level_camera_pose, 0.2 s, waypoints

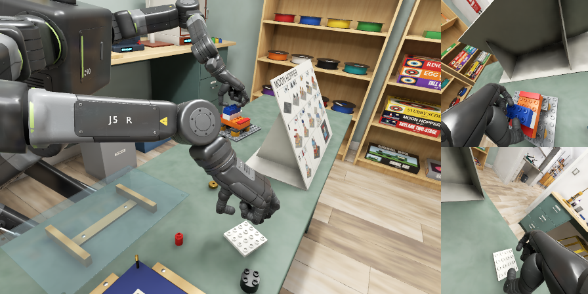R 75 359 371, 0 100 0, 99 0 -10, 24, tips 16 20 107, 16 74 107, 6 44 74, -10 40 66, -22 39 60. L 69 328 886, 3 100 -2, -100 3 -9, 16, tips 16 -26 105, 17 -68 107, 7 -44 65, -10 -42 57, -22 -41 52. Base. Camera 1173, 4 49 87, 100 -8 0
R519590343500600500599500490024t500500500i500500500m500500500r500500500l500500500 L517582472503600498400503491016t500500500i500500500m500500500r500500500l500500500 B500500500

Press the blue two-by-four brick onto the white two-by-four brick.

R519590343500600500599500490025l501500499 L517586472502600498400502491000t501497500i501507499l501501501
